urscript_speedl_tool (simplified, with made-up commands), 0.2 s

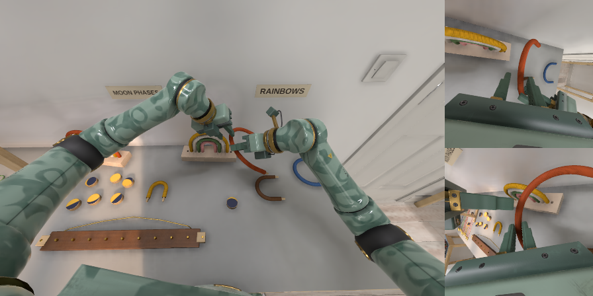R 48 366 335, -67 63 40, 74 48 48, 14. L 12 343 376, 45 85 28, 89 -44 -12, 34. Base. Camera 553, 0 74 67, 100 0 0

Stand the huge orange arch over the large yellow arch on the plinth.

right: speedl(in_tool([0.000, 0.000, 0.000, 0.00, 0.00, 0.00]), a=5)
right: rq_move(255)
left: speedl(in_tool([-0.018, 0.031, 0.001, -0.04, -0.06, -0.52]), a=5)
left: rq_move(177)
set_base([0.000, 0.000, 0.00])
